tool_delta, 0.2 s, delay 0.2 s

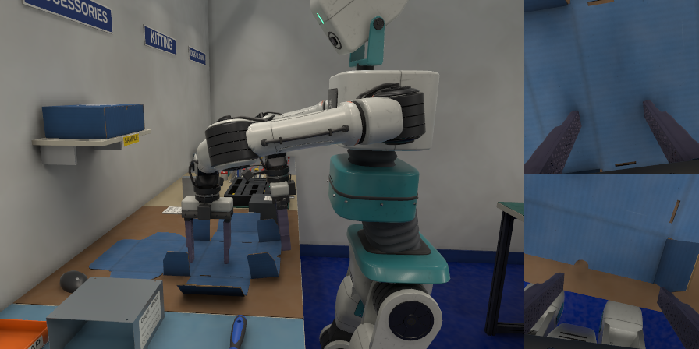R 65 396 989, 12 99 1, -2 0 100, 128. L -142 434 926, 0 100 0, 100 0 -8, 85. Base. Camera 449, 0 21 98, 100 -1 0

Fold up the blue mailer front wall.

R528505470500512493501 L500501512500500500501 B500500500
